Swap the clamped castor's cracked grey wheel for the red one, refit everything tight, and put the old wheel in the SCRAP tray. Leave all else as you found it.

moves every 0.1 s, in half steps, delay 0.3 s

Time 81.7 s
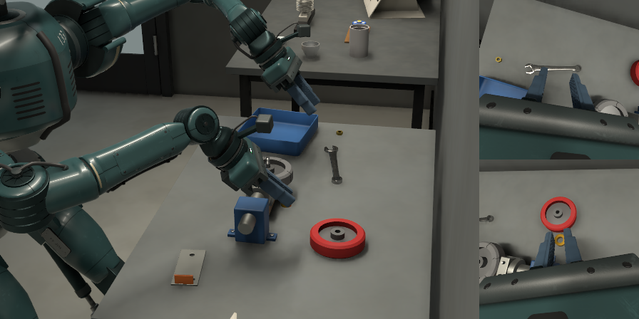C528 R515677545571570508510501401017e414646501 L530669628561577484475500403037e470621707

R509568432500506500500 L430512429500522500500
R506570455500504500500 L434516431498522499500
R502558479 L443522434498520499500e525492456
R501540494 L454526444498516499500e523494456
R500526500 L474526463498512499500
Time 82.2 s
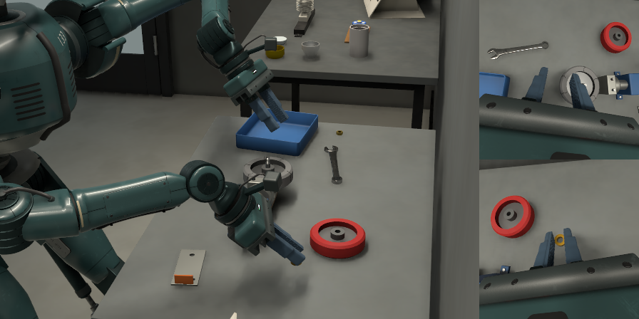C528 R518692522572570503504501400017e408652497 L511670609557577472455500410037e474617700

R499518502 L491522481
R499510502 L499512493500502500500
hold
hold
R500504500 L513508495
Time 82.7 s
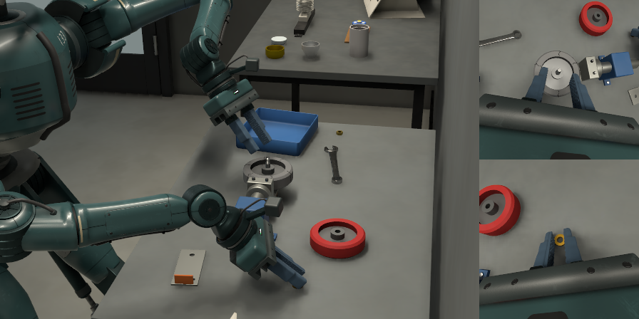C528 R518700521572569503503500400017e407656498 L503676598554577465446499416037e479617691

R500500500500500500515 L522518490
L523524488
L518526488501500498500
L510526491
L503526497
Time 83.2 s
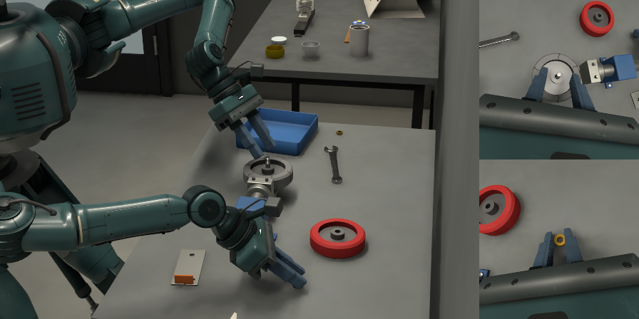C528 R518700521572569503504500400023e407656498 L506679596554577465446499416037e480618689

L502522501
R500496500 L500518500e502502494
R500486500 L500512500
R501470503 L500504500500500500462
R504452510e508472497
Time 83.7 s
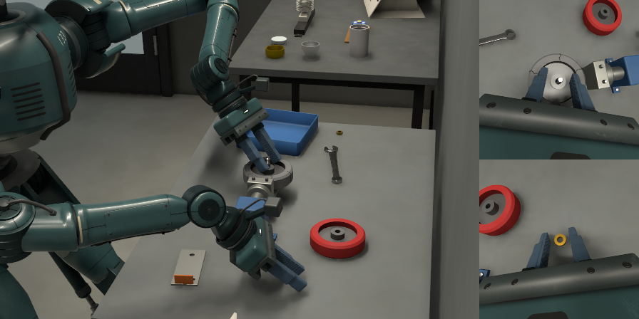C528 R518700521572569503504500400032e407657498 L508685595554577465446500416037e482621686

R509440525500502500506
R520442550500504500500
R530454572499504502500
R536470583499504502500
R537486586500504500500
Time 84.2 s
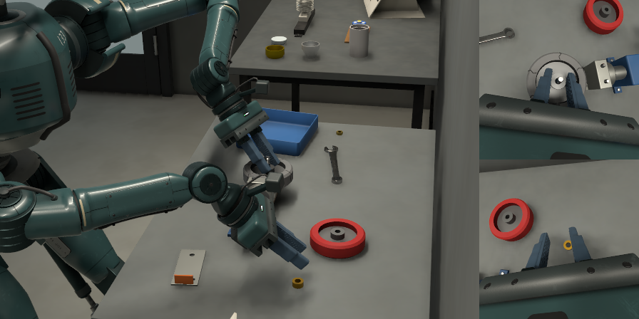C528 R520689524573569502503500400037e408652497 L508686595554576465446500416024e482621686

R539500582500504500500
R538510568500504500500
R531514546500504500500
R520514524
R509510508
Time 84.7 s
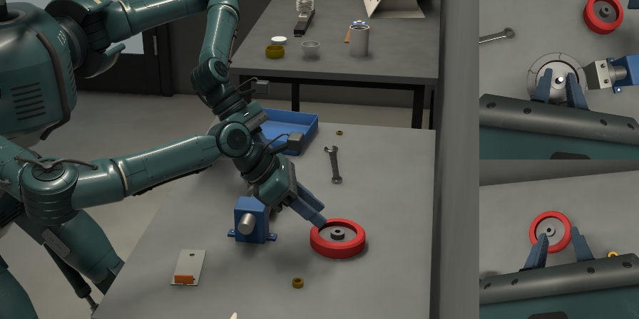C528 R530684546572570499499500400038e422649511 L508686595554576465446500416023e482621686

hold
hold
hold
R511506500 L502484501
R520516498 L503468499
R522522500 L503452499
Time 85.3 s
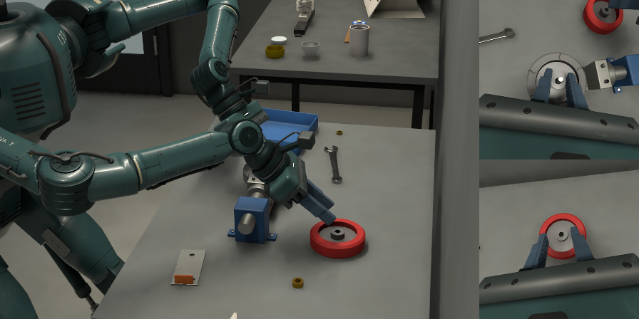C528 R533686551572570498497500400038e426650519 L508686595554576465446500416023e482621686

R518524499 L502444501
R511524500498498499500 L502442501
R504522500 L503442503
R502520501 L502448520500496500500e484478523
R499518502 L505456544500492500500e476486540
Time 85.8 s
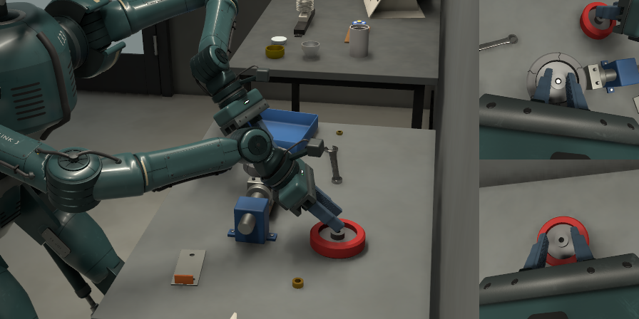C528 R538690551572570499498500400038e429651523 L508678595554577465446500416023e481618687

R497512501 L508472573500488500500e466504564
R500504500500500500462 L510486593500486500500e456518577
L511498602500484500500
R500498500 L512504605500484500500
L510512604502484501500
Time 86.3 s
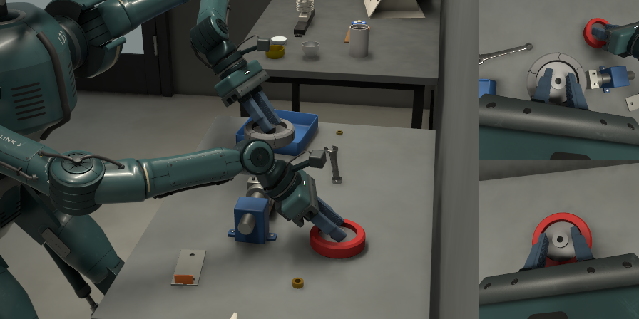C528 R538695551572569499498500400038e429653525 L509666604556577468451500413023e476615696

L511516602502484501500
L511518602500484500500
L512522601500484500500
L510530600500484500500
L509536595501484498500
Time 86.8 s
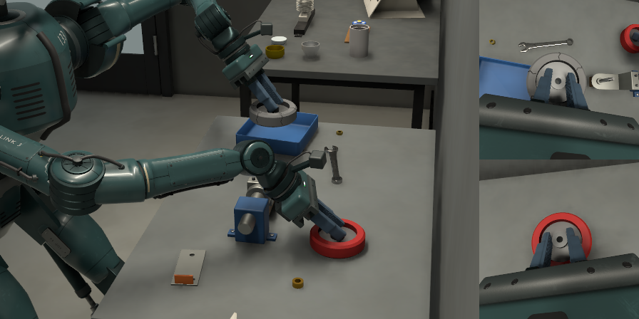C528 R538696551572570499498500400025e429653525 L513668632559577477464500407023e460626718

L509540582499486497500e434544528
L506542563499490497500e446536519
L503534538500494500500e470520509
L500522515
L499510502500498500500
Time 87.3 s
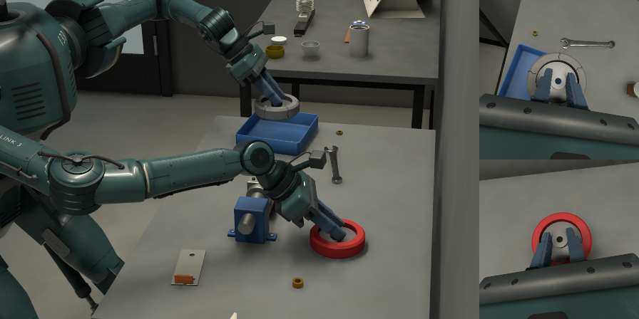C528 R538696551572570498498500400025e429653525 L515677658562577485477500403023e441639729

hold
hold
hold
hold
hold
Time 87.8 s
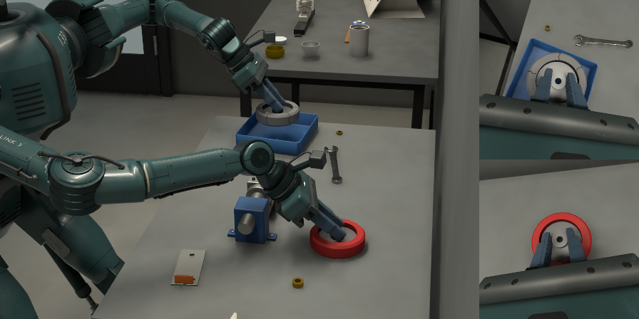C528 R538696551572570498498500400025e429653525 L516683663563577487480500402023e436642731

hold
R499496502
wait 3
R500484500 L497512501
R499466502 L497528501
R494446508500498500500 L499540502
R485434520500496500500 L500542500500502500500
